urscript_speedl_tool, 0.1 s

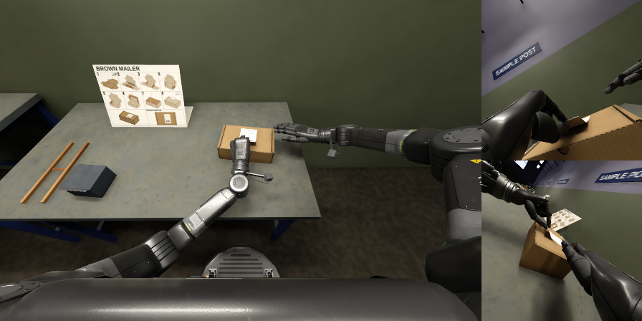R 224 552 496, -39 90 20, -80 -44 41, 29, tips 56 104 74, 27 143 97, 4 153 102, -18 145 98, -39 121 87. L 26 505 477, 13 50 86, 9 86 -51, 0, tips 15 -40 123, 17 -50 125, 6 -45 63, -10 -43 56, -22 -42 51. Base. Head 0 52. Camera 616, 0 80 59, 100 0 0

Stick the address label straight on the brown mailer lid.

speedl(in_tool([0.000, 0.000, 0.000, 0.00, 0.00, 0.00]), a=5) # right
rq_move(176) # right
set_thumb([0.000, 0.000, 0.000]) # right
set_index([0.000, 0.000, 0.000]) # right
set_middle([0.000, 0.000, 0.000]) # right
set_ring([0.000, 0.000, 0.000]) # right
set_little([0.000, 0.000, 0.000]) # right
speedl(in_tool([0.000, 0.000, 0.000, 0.00, 0.00, 0.00]), a=5) # left
rq_move(255) # left
set_thumb([0.000, 0.000, 0.000]) # left
set_index([0.000, 0.000, 0.000]) # left
set_middle([0.000, 0.000, 0.000]) # left
set_ring([0.000, 0.000, 0.000]) # left
set_little([0.000, 0.000, 0.000]) # left
set_base([0.000, 0.000, 0.00])
set_head([0.00, 0.00])
